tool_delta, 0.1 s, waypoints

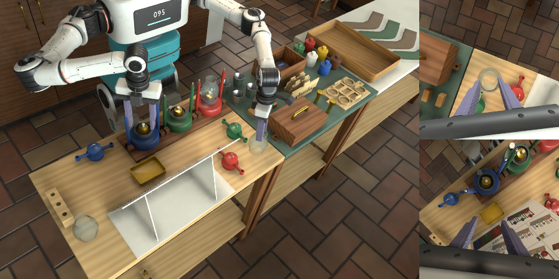R -142 832 761, 0 100 0, 100 0 -10, 62. L 290 935 846, 12 99 -5, -35 0 -93, 46. Base. Camera 1059, 8 76 65, 100 -10 0

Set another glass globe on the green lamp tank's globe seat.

R500500500500500502500 L466496441500500500498 B500500500
